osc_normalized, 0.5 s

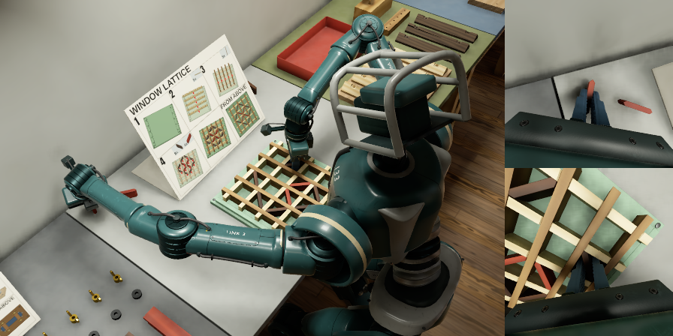R 328 -94 34, 0 0 -100, 70 -71 0, 15. L 702 349 33, 39 -22 -90, -49 -87 0, 9. Base. Camera -211 802 1161, 41 -53 -74, -80 -60 -1

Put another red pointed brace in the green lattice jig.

[0.008, -0.012, 0.090, 0.000, 0.000, -0.013, 0.73, -0.350, 0.086, 0.224, 0.000, 0.000, 0.000, 1.00, 0.000, 0.000, 0.000]
